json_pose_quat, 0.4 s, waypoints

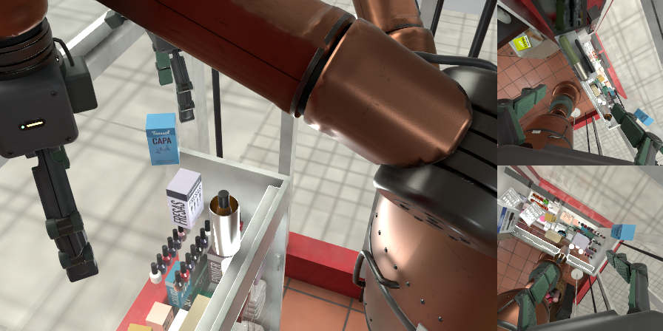R 361 -503 1208, -1 0 -100, 0 -100 0, 114. L 579 -106 1390, 0 0 -100, 0 -100 0, 138. Camera 553 279 1784, -29 -67 -69, -92 40 0
{"right": {"position": [0.361, -0.503, 1.208], "rotation": [0.001, 1.000, 0.000, -0.007], "gripper": 0.114}, "left": {"position": [0.579, -0.106, 1.390], "rotation": [0.001, -1.000, 0.000, 0.000], "gripper": 0.138}}

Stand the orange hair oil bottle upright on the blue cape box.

{"right": {"position": [0.328, -0.425, 1.153], "rotation": [0.002, 1.000, 0.000, -0.028], "gripper": 0.056}, "left": {"position": [0.579, -0.105, 1.390], "rotation": [0.000, -1.000, 0.000, 0.000]}}
